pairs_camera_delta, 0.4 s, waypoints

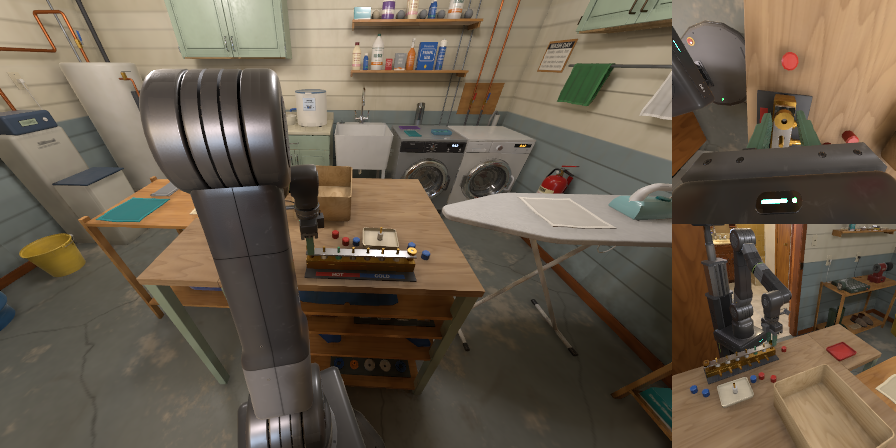R -80 71 701, 0 82 58, -15 -57 81, 35. Base. Camera 1415, 0 -81 -58

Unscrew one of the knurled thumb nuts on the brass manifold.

position x=+0 y=+0 z=+0 rotation rx=+0.4 ry=+20.0 rz=+14.4 grip=-35 | base forward=+0 left=+0 turn_left=+0.0
